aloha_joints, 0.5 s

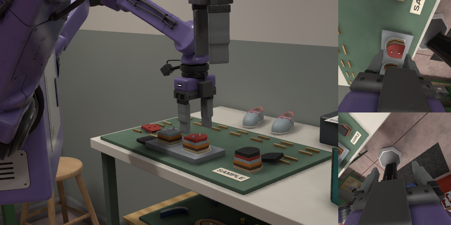R joints 153 41 62 106 96 120 -165, 393 -159 1178, 0 0 -100, 0 -100 0, 94. L joints 148 42 29 118 -38 -74 7, 442 234 948, 0 1 -100, -86 -51 0, 60. Torso joints 706. Camera 219 -910 1274, 13 96 -24, 99 -15 -4
[2.579, 0.741, 0.506, 2.057, -0.662, -1.295, 0.114, 0.64, 2.673, 0.724, 1.084, 1.842, 1.684, 2.088, -2.888, 1.00, 0.706]

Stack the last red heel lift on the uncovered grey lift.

[2.852, 0.994, 0.199, 2.072, -0.663, -1.571, 0.062, 0.61, 2.674, 0.724, 1.084, 1.839, 1.683, 2.091, -2.890, 1.00, 0.705]
